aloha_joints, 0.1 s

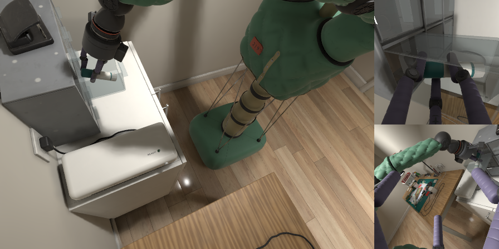R joints 46 -3 22 118 77 77 44, 443 -282 515, 67 74 -7, 71 -67 -23, 102. L joints -18 80 -8 50 -33 43 149, 789 -66 258, 41 -6 -91, -84 -42 -35, 34. Torso joints 394. Camera 774 385 767, -30 -35 -89, -90 42 14
[-0.309, 1.397, -0.134, 0.869, -0.572, 0.746, 2.599, 0.33, 0.798, -0.056, 0.390, 2.060, 1.342, 1.341, 0.760, 1.00, 0.394]

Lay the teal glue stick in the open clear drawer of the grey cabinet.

[-0.305, 1.409, -0.130, 0.860, -0.576, 0.741, 2.601, 0.43, 0.798, -0.056, 0.390, 2.059, 1.341, 1.341, 0.760, 1.00, 0.394]
